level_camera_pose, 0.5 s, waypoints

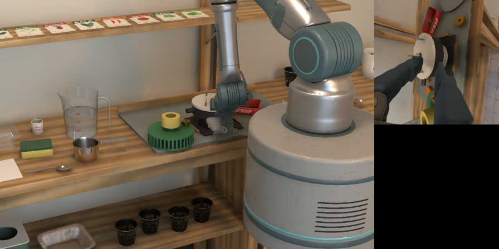R 118 770 1835, -6 57 82, 4 82 -56, 31. Base. Camera 867, 1 41 91, 100 -2 0
R529693709494557582504582444031 B500500500

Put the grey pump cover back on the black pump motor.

R531689713491576565467559426060
